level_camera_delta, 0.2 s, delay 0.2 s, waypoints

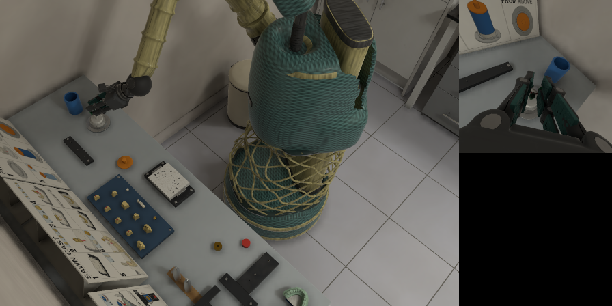R -456 1260 1061, -79 61 5, 7 1 100, 17. Base. Camera 1361, 3 82 57, 100 -3 0

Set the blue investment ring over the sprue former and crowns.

R488476511501499500522 B501500499
